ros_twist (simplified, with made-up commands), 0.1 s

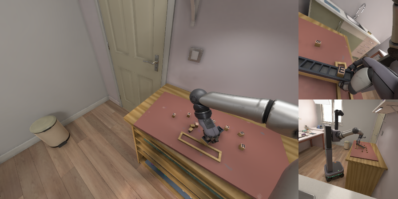R 391 -275 932, 5 -19 -98, -97 -25 0, 17, tips 11 19 104, 13 59 105, 5 38 52, -8 36 47. Base. Head 0 40. Camera 136 -2 1373, 76 0 -64, 0 -100 0

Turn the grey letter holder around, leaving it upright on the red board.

twist: {linear: {x: 0.000, y: 0.004, z: 0.028}, angular: {x: -0.28, y: -0.07, z: -0.02}}
gripper: {position: 0.002}
thumb: {thumb_x: 0.000, thumb_y: 0.000, thumb_z: 0.000}
index: {index_x: 0.000, index_y: 0.000, index_z: 0.000}
middle: {middle_x: 0.000, middle_y: 0.000, middle_z: 0.000}
ring: {ring_x: 0.000, ring_y: 0.000, ring_z: 0.000}
cmd_vel: {linear: {x: 0.000, y: 0.000}, angular: {z: 0.00}}
head: {pan: 0.00, tilt: 0.00}
